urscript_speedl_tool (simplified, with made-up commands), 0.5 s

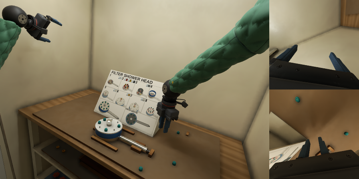R 193 395 631, -1 100 0, 43 0 -90, 29. L -464 15 897, 28 22 93, -58 82 -2, 110. Base. Camera 486, 4 32 95, 99 -12 0

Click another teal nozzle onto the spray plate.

right: speedl(in_tool([0.228, -0.011, 0.041, -0.01, 0.00, 0.14]), a=5)
right: rq_move(188)
left: speedl(in_tool([0.000, 0.000, 0.000, 0.00, 0.00, 0.00]), a=5)
left: rq_move(0)
set_base([0.000, 0.000, 0.000])
